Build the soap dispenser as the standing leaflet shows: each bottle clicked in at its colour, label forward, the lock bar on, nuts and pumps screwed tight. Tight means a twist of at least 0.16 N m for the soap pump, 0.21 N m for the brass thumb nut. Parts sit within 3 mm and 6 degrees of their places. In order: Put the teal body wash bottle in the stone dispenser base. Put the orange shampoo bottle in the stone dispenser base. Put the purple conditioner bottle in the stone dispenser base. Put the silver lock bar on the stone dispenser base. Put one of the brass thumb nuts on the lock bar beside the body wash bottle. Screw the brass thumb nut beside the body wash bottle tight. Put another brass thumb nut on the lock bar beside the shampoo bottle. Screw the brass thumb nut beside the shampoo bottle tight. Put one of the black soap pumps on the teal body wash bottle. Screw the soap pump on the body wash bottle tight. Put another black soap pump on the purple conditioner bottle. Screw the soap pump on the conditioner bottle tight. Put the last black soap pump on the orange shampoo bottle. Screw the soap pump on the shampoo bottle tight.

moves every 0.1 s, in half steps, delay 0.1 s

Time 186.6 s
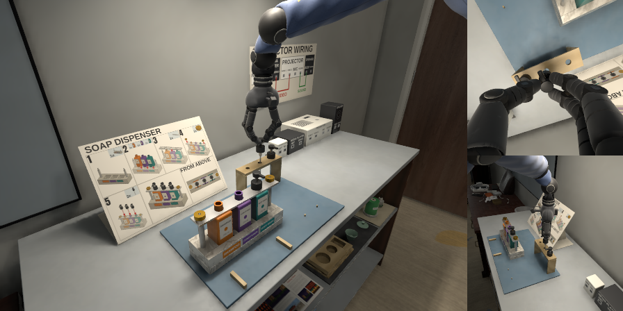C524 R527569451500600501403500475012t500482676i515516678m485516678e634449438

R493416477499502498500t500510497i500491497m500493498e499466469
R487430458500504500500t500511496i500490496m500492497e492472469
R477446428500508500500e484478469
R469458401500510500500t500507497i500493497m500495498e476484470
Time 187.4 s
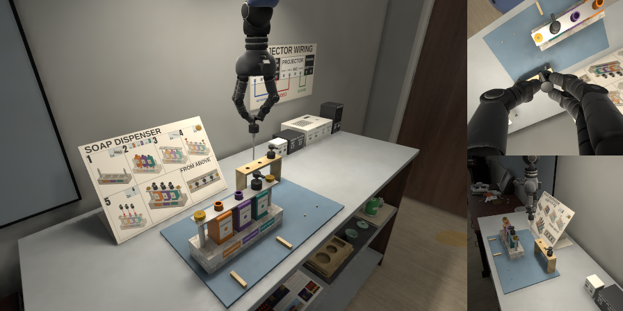C524 R518544423499600502401499484012t500482676i515516678m485516678e629436424

R466494385498510501500t500511496i500490496m500492497e456504474
R468496393498510501500e459504475
R473498408498508501500e462508479
R476504426t500509496i500492497m500494498e466510486
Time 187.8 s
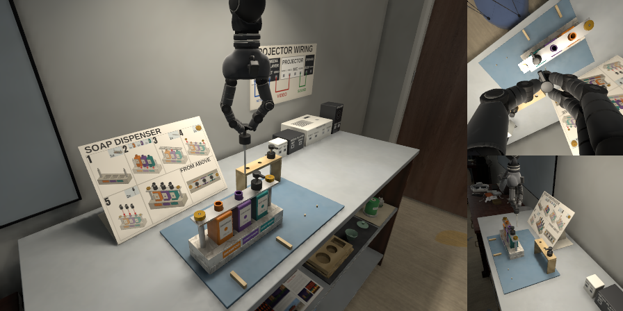C524 R510543399499600501400499492011t500482676i515516678m485516677e620436417

R484512449499502503500t500508497i500493497m500495498e473514494
R490516470
R497510484498502501500t500507497
Ri500493498
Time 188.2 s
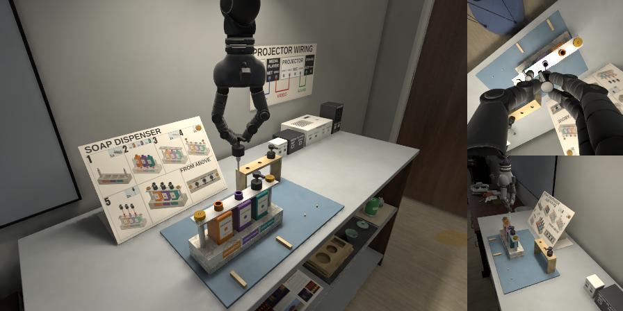C524 R506545387498600501400498494011t500482676i515516678m485516677e615437414

hold
hold
R499506496500504500500
R499514498499510498500
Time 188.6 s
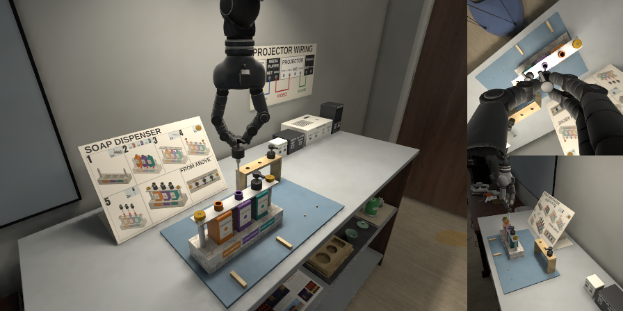C524 R506545386498600500400498495012t500482676i515516678m485516677e614438415

R499526498
R499536498
R499546498
R499552498e485528517
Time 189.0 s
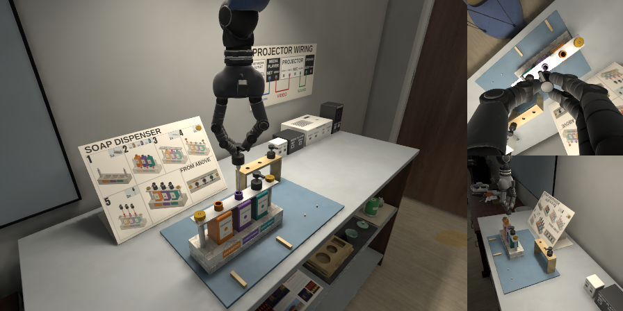C524 R506551387499600500400499499012t500482676i515516678m485516677e612442417

R499554498e485528517
R501552496t500508497e485530517
R501548497e486530517
R499540498e488526514
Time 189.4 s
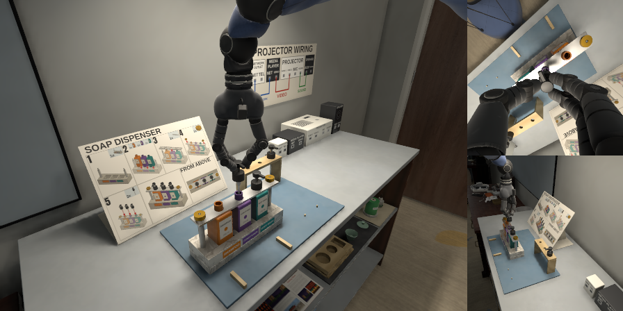C524 R506563386499600500400499499012t500482676i515516678m485516677e609447421

R499530498e489520512
R501522496e492516509
R499514496e494514506
R499510498e495512506
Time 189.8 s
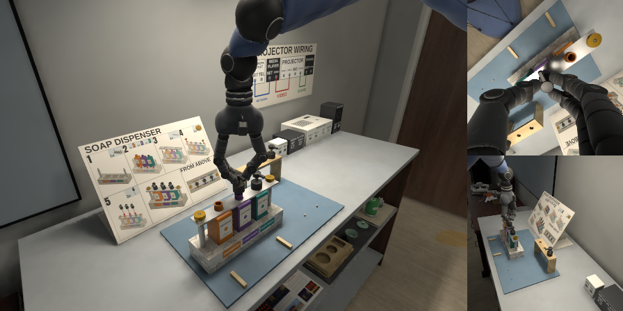C524 R506571386499600500400499499012t500482676i515516678m485516677e607451423

R501508497e495508506
R501506497e497506505
hold
hold
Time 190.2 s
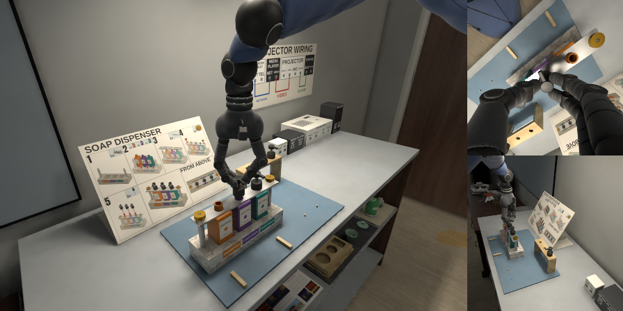C524 R506573386499600500400499499012t500482676i515516678m485516677e606452424

Ri500492497
hold
Rt500506498i500494498m500496499
Rt500502499i500498499m500499499
Rt500499500i500501500m500501500
Rt500498500i500502500m500502500
Rt500497500i500503500m500503500
Rt500496500i500504500m500504500
Rt500490500i500514500m500512500
Rt500491500i500512499m500510500
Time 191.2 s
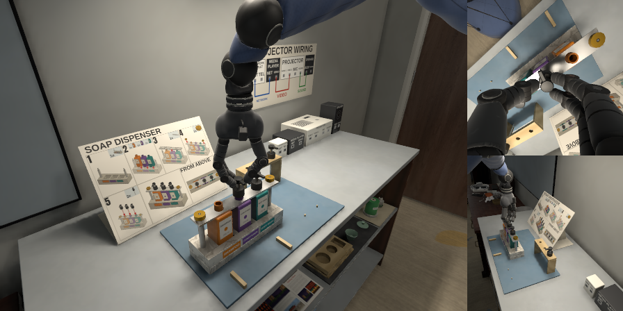C524 R506573387499600500400499499019t500478676i515520678m485520678e606453424

Rt500493500i500508499
Ri500502500
R498498494
R495498483
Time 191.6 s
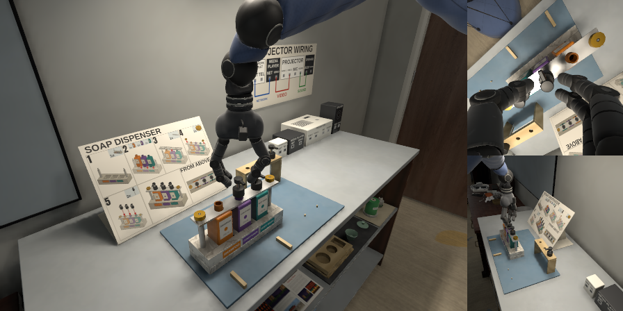C524 R506573387499600500400499499038t500469676i515530678m485529678e606453424

R488496470499496498500
R477498461501492497500
R466500458501492497500
R455500470501494497500e456506461
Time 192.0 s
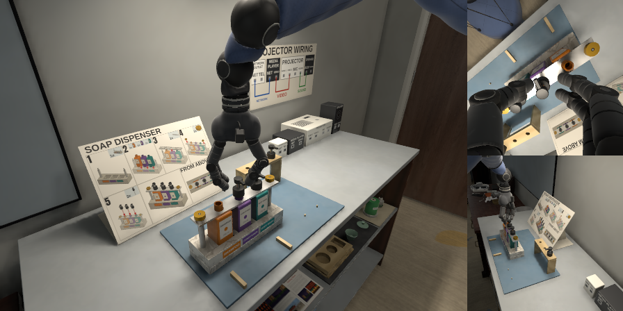C524 R503573382500600500400500496039t500469676i515530678m485529678e602453420

R450500487500494500500e461506464
R453498504500492500500t500501500
R459498523501492502500
R472498536501492502500
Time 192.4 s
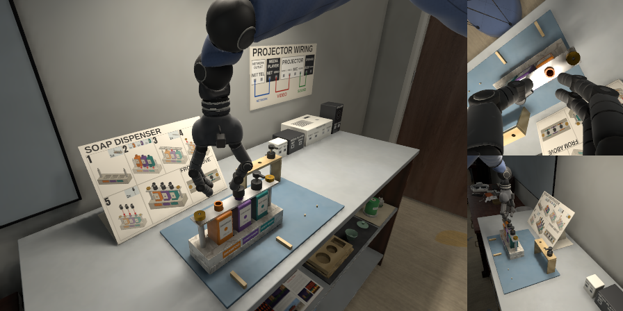C524 R493573379501600500400501491040t500468677i515530678m485529678e594454412

R487498544501492502500t500502500
R506498544501492502500
R522498541500492500500
R537498530500494500500e531490524
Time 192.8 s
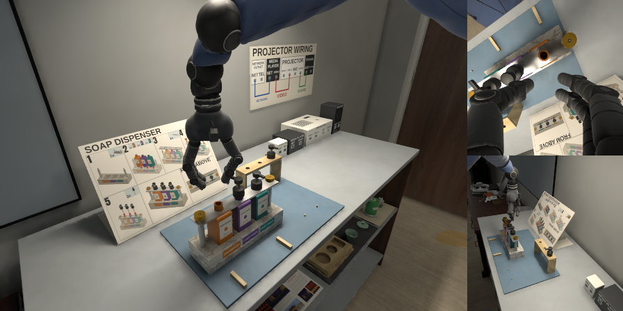C524 R490574388501600500401501485038t500470677i515530678m485529678e594454413

R545500517500494500500
R551498501503492501500
R550498484502492499500t500498500
R540498468500492500500
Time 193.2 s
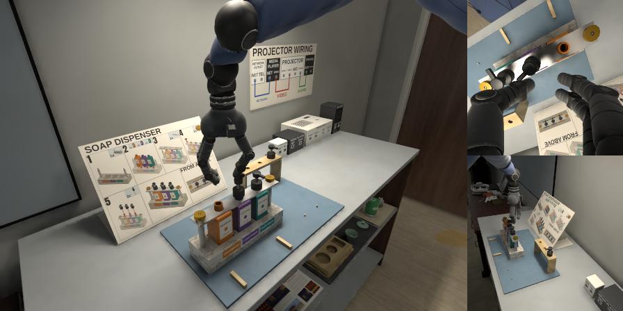C524 R499574392500600500402500480037t500471676i515530678m485529678e602452418

R527500454500492500500t500497500
R510500446499492498500e489496487
R495500445499494498500e478498476
R476498451499494498500e471504474
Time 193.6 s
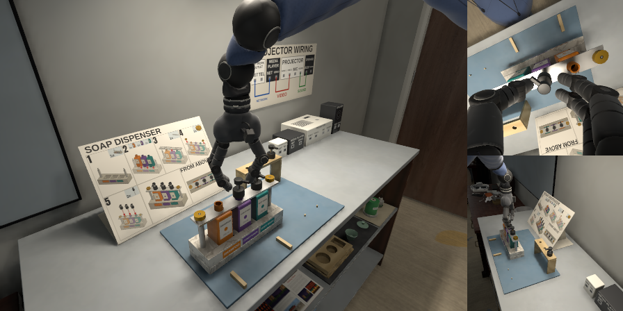C524 R505574384500600501404500474039t500468676i515530678m485529678e604450419

R465498461500492500500e464508472
R455498478500492500500e464510472
R452500494500492500500t500502500e464512474
R454500513500492500500e473512481
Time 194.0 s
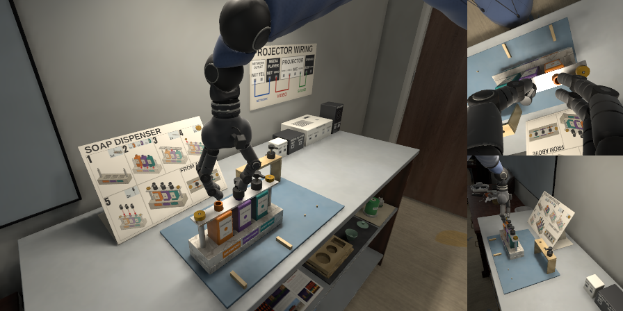C524 R498574376501600501405501468041t500466677i515530678m485529678e597450412

R462498527500494500500t500503500e482510489
R479500538501494502500e494508500
R493498544501492502500t500502500e506504511
R513498546501492502500t500501500e517500520
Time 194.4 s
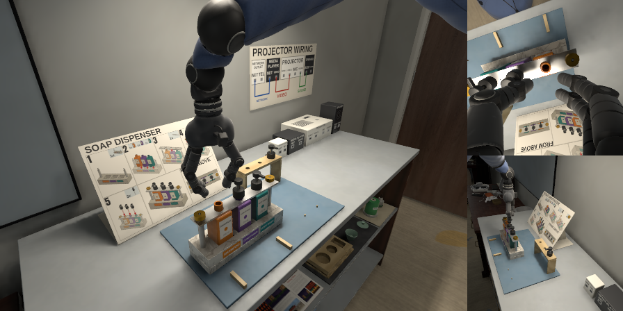C524 R490574382501600500407501464038t500469677i515530678m485529678e592452409

R527498540500492500500e527496527
R542498527500492500500e532492530
R550498511500492500500e536488528
R550498492500494500500t500498500e533490523
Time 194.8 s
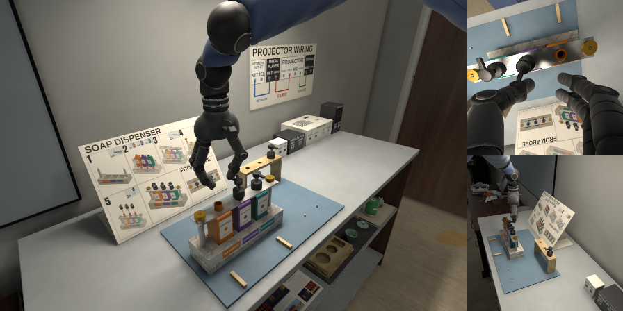C524 R495574390501600500409501458036t500471676i515530678m485529678e598450414

R547498477500494500500e526492515
R537498463500492500500t500497501e514492506
R522500451500492500500
R504500446500492500500
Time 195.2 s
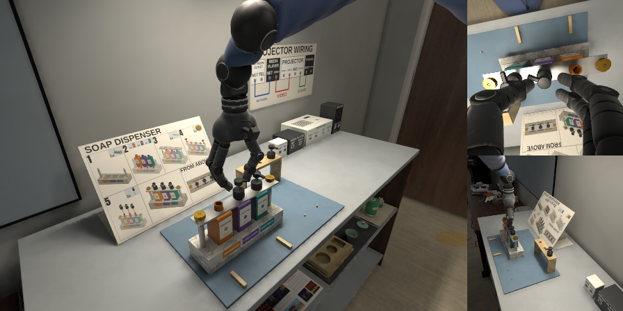C524 R505574386500600500412500453038t500470677i515530678m485529678e605447417

R489500447499492498500t500499500
R471498455499494498500
R460500467500494500500t500501499
R453500485500492500500e464508467
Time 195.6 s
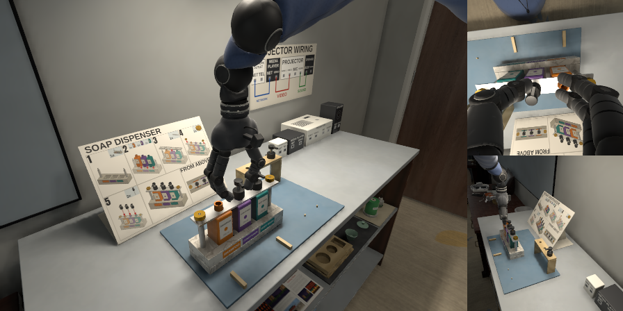C524 R503574376500600500415500448041t500466678i515530678m485529678e600447413

R453498502500492500500t500503499
R459498517500492500500t500503499
R468498531501492502500t500503499
R484500543501494502500
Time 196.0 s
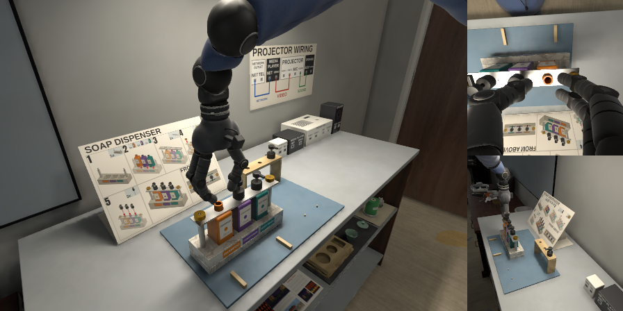C524 R493575376501600500418501443040t500468677i515530678m485529678e593449406

R501498548501494502500t500501500
R518498545501492502500
R534498535500492500500e528490523
R547498521500492500500t500498501e534486523
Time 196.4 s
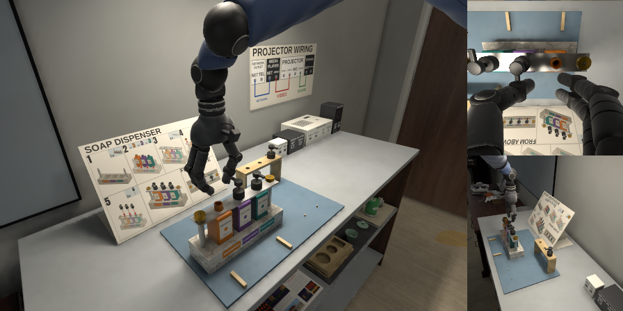C524 R492575386500600500421500439036t500471676i515530678m485529678e595449409

R552498505500492500500e535486525
R550500486500492500500t500497501
R543498472500492500500
R530498468
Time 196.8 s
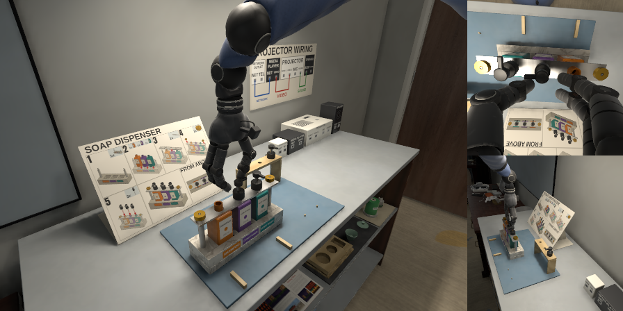C524 R503575388500600500425500434037t500470676i515530678m485529678e603446414

R516498470502496499500t500498500
R505500488
R498498507t500501500i500497500m500497501
R495498518t500504499m500499500
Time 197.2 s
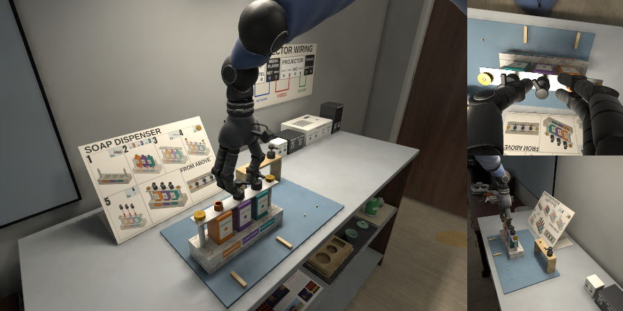C524 R507575383500600501427501431040t500467677i515530678m485529678e605444414

R494498521t500508498i500495499m500496499
R495498512t500503500i500499500m500499500
R499496503500500500500t500502500i500497500m500497500
Rt500498501i500501500m500501501
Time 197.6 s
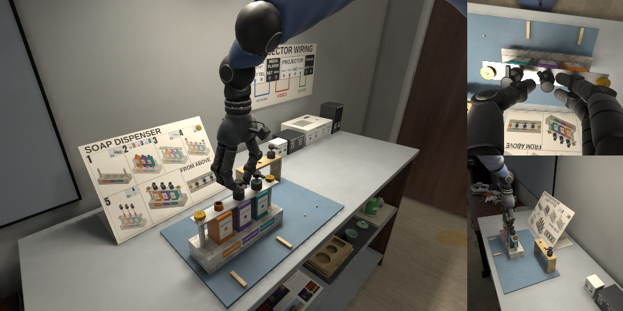C524 R506575387500600501427501431031t500473676i515526678m485527677e605445415

R499498496t500503500i500497500m500498500
Rt500502500i500498500e497500497
Rt500503499i500497499m500497499
R501498497t500499500i500501500m500500501
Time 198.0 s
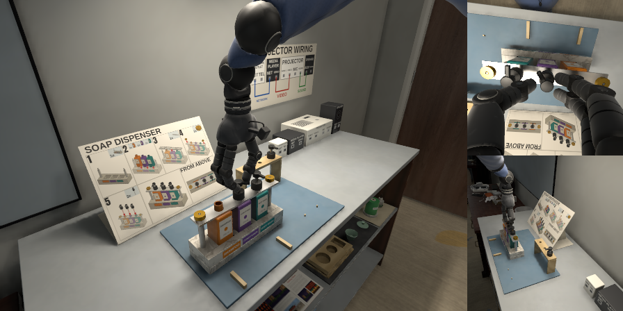C524 R506575387500600500427500431029t500474676i515525678m485526678e605445415

Rt500503499i500497499m500497499
Rt500507499i500495499m500495499
Rt500509498i500493499m500493498
Rt500497501i500502501m500502501
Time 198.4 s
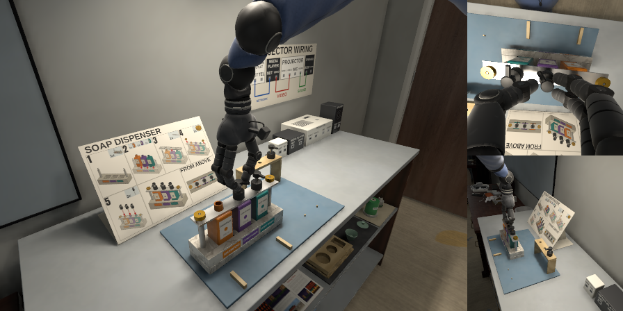C524 R506575387500600501427501431020t500479675i515521677m485522677e605444415

hold
Rt500493502i500505501m500504501
Rt500497501
Rt500504500i500496500m500495500
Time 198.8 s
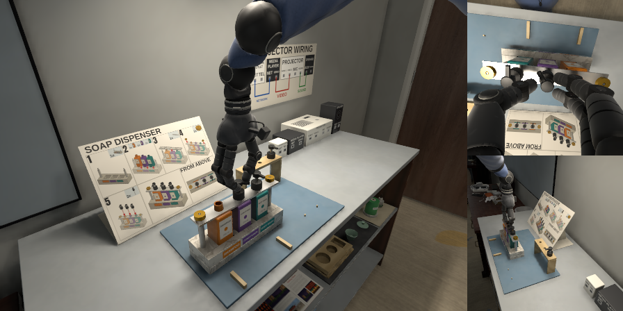C524 R506575387500600501427501431027t500474676i515524678m485524678e605445415

Rt500505500
Rt500505500
Rt500505500i500495500m500495500
Rt500505500i500496500m500495500
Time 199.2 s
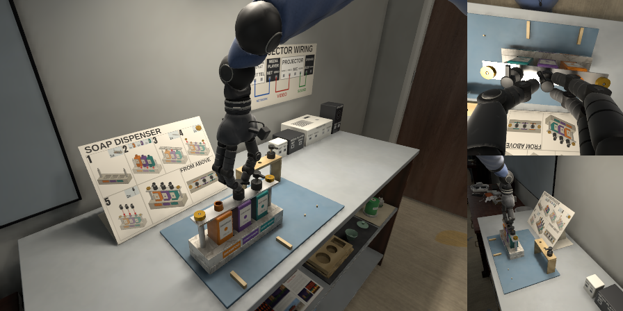C524 R506575387500600501427501431018t500479676i515520678m485519678e605445415

Rt500505500i500495500m500495500
Rt500503499i500498499m500497499
Rt500510496i500493497m500492497
Rt500516492i500487494m500487494
Rt500518491i500486494m500485493
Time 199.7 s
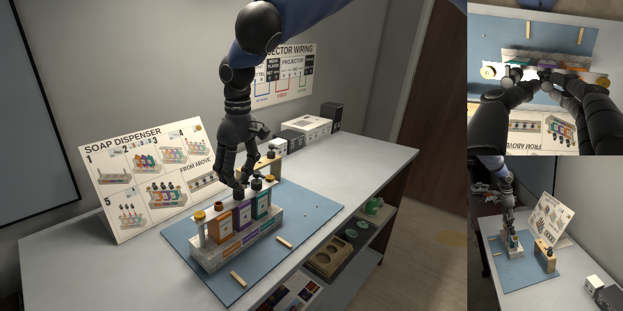C524 R506575387500600501427501431012t500482676i515517678m485517678e605445415

R499498498500504500500t500518492i500485495m500485494
R501496497500514500500
R501496497500522500500i500486495
R501498496500528500500
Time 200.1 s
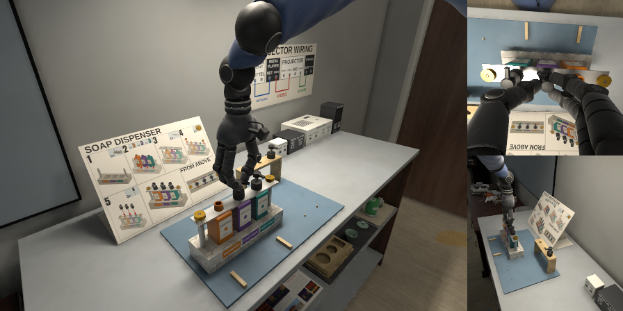C524 R506575387500600500423500437010t500483676i515516678m485516678e605445416

R501498496500532500500
R501498496500534500500e496512508
R501498496500536500500
R501498496500538500500
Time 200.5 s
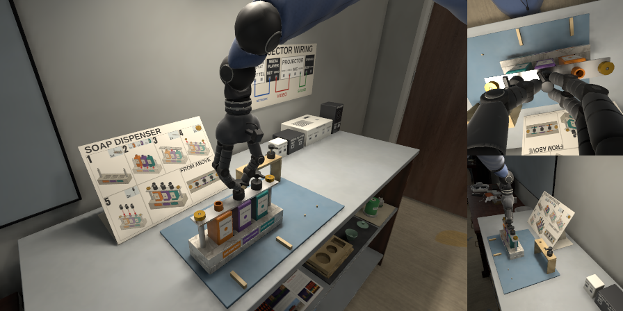C524 R506575387500600500410500457010t500483676i515516678m485516678e605448418

R501498497499538498500
R501498496499536498500
R501498496502534499500e495510506
R501498496502532499500
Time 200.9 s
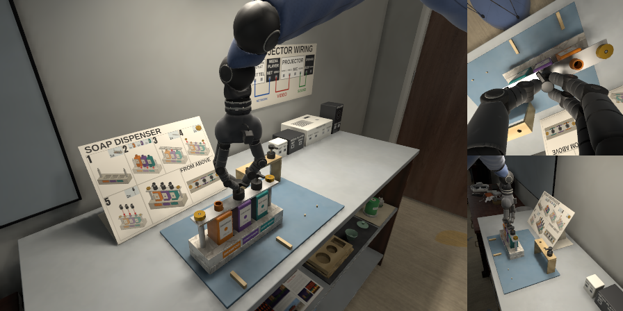C524 R506575387500600500401500484010t500483676i515516677m485516678e605451421

R501498496500530500500
R499498496500526500500
R499498496500518500500
hold
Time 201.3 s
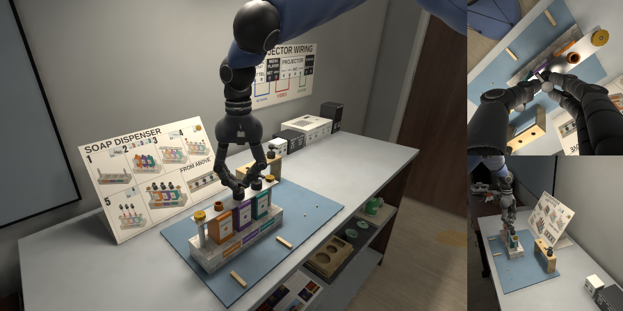C524 R506575386500600500400500504010t500483676i515515677m485516678e605453423

hold
Rt500513494i500490496m500489496
Rt500505498i500497499m500496499
Rt500499500i500501500m500501500
Rt500498500i500502500m500502500
R501498497t500497500i500504500m500503500
Rt500496500i500505500m500504500
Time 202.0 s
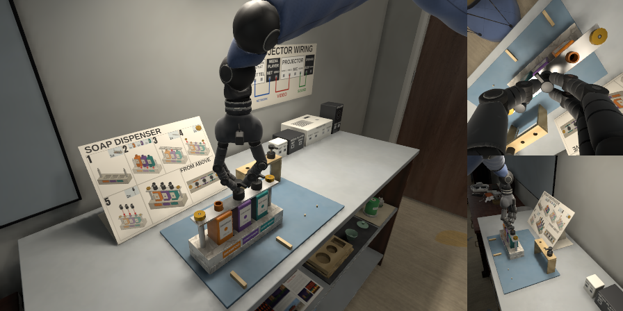C524 R506575386500600500400500506014t500481676i515517677m485518678e605453423

Rt500494500i500507500m500506500
Ri500507500m500506500
Ri500504500m500503500
hold
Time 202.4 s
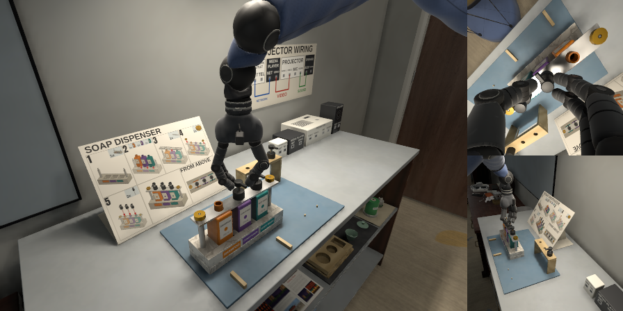C524 R506575386500600500400500506027t500475676i515524677m485524678e605453423

R499494498
R499480498
R500466500
R506464511500498500500e515480495
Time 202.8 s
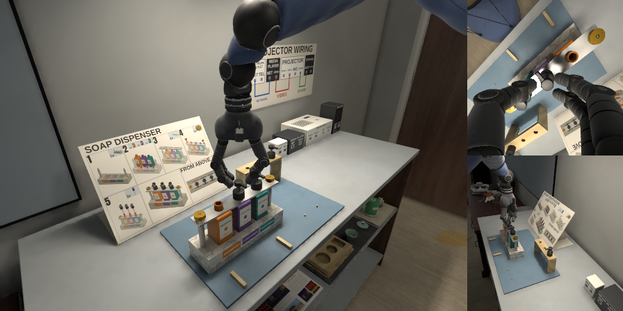C524 R506573386500600500400500506028t500475676i515525678m485524678e605453423

R513468527500496500500
R523476552500494500500
R531488572500492500500
R539496590500490500500e550496532
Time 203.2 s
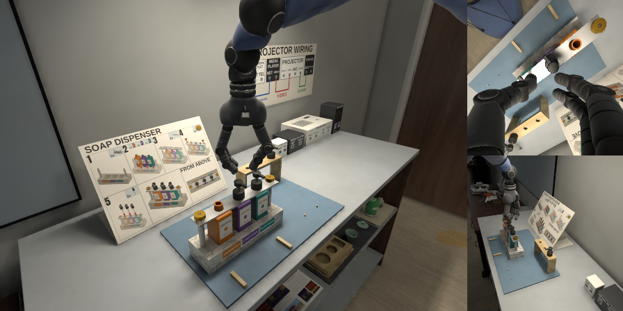C524 R510567395500600500400500503028t500475676i515525678m485524678e611449424

R544498599500488500500e554494531
R545498603502486499500e555496533
R545500603502486499500e550500532
R543500604502486499500e549500529
